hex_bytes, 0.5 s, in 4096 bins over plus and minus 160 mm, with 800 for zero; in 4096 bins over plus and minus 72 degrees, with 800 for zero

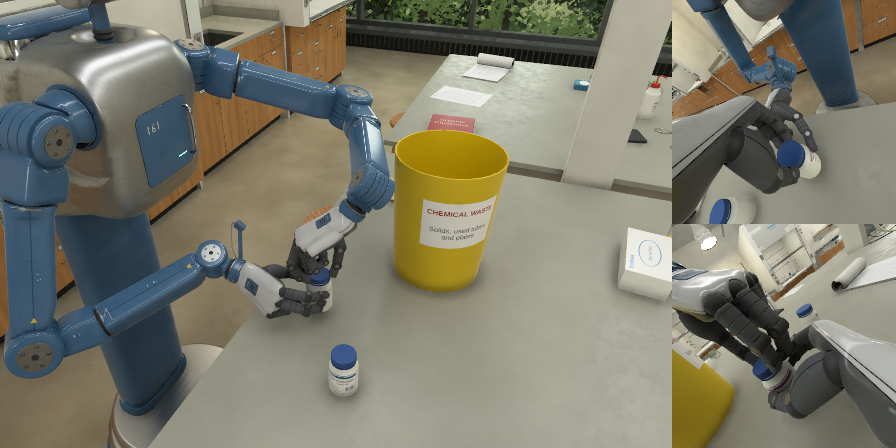R -50 852 954, 89 34 30, 33 -1 -95, 58, tips 21 27 176, 33 106 178, 9 107 177, -14 61 79, -31 60 72. L -45 798 953, 0 100 -1, 99 0 17, 46, tips 21 -29 176, 33 -97 178, 9 -95 178, -15 -61 79, -31 -59 72. Camera 1875, 0 56 83, 100 0 0

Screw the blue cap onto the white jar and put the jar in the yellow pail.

7FD80A7F8800800800AFA8008008008008008008008008008008008008008008008167F88027F87FED3EC5A800800800800800800800800800800800800800800800
